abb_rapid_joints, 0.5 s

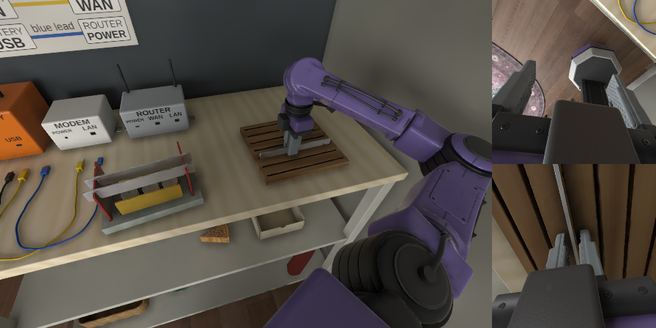R joints 109 96 82 109 -44 -125 -8, 398 -487 33, 0 0 -100, 91 -41 0, 18. L joints 157 32 33 76 2 -120 59, 511 297 264, 0 0 -100, 0 -100 0, 94. Torso joints 629. Base. Head -42 46. Camera 110 -54 486, 52 -47 -72, -67 -74 0
T_ROB_R: MoveAbsJ [108.7,95.6,81.7,109.3,-44.4,-125.1,-7.8], vmax, fine, tool0;
T_ROB_R: g_MoveTo 17.6;
T_ROB_L: MoveAbsJ [156.9,31.8,32.7,76.0,2.1,-119.8,59.5], vmax, fine, tool0;
T_ROB_L: g_MoveTo 94.0;
Set_torso [629.1];
Set_base [0.0,0.0,0.0];
Set_head [-42.0,45.9];

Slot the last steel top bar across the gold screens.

T_ROB_R: MoveAbsJ [109.1,95.4,82.5,109.1,-42.8,-126.9,-6.6], vmax, fine, tool0;
T_ROB_R: g_MoveTo 0.0;
T_ROB_L: MoveAbsJ [156.9,31.8,32.7,76.1,2.1,-119.7,59.5], vmax, fine, tool0;
Set_base [-0.1,0.0,0.0];
Set_head [-41.9,45.9];
